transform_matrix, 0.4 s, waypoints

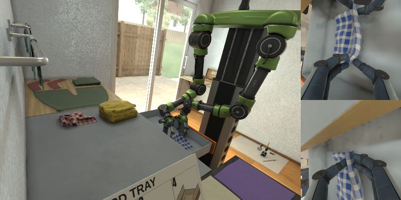R 370 -94 751, 40 52 -76, -3 -82 -58, 8, tips 0 -14 144, 12 11 146, -12 11 146. L 226 -88 751, 39 51 -76, -3 -82 -57, 8, tips 0 13 143, 12 -13 146, -12 -10 145. Base. Camera 1097 499 1382, -61 -70 -36, -78 62 12
right matrix: 0.917 -0.031 0.398 0.370 -0.253 -0.816 0.520 -0.094 0.308 -0.577 -0.756 0.751; gripper: 0.008; thumb: 0.000 -0.014 0.144; index: 0.012 0.011 0.146; middle: -0.012 0.011 0.146
left matrix: 0.918 -0.031 0.395 0.226 -0.249 -0.820 0.515 -0.088 0.308 -0.571 -0.761 0.751; gripper: 0.008; thumb: 0.000 0.013 0.143; index: 0.012 -0.013 0.146; middle: -0.012 -0.010 0.145
base: 0.000 0.000 0.000

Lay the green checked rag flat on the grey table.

right matrix: 0.917 -0.032 0.397 0.370 -0.253 -0.816 0.520 -0.093 0.308 -0.577 -0.756 0.751; gripper: 0.028; thumb: 0.000 -0.023 0.146; index: 0.012 0.022 0.146; middle: -0.012 0.022 0.146
left matrix: 0.918 -0.031 0.395 0.227 -0.249 -0.820 0.515 -0.087 0.308 -0.571 -0.761 0.751; gripper: 0.028; thumb: 0.000 0.023 0.145; index: 0.012 -0.022 0.146; middle: -0.012 -0.022 0.146
